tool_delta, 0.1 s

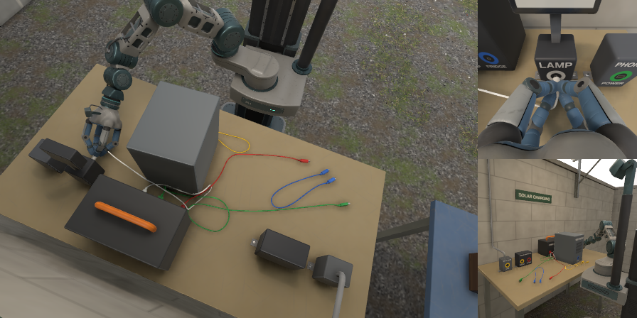R -420 862 413, -30 54 -78, -52 59 61, 6, tips 0 -9 158, 10 0 158, 0 15 157, -14 0 157. Base. Camera 922, 8 90 42, 100 -9 0

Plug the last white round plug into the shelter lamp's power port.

R504494509501500500494t500510495i486500493m500487494r513500493 B500500500
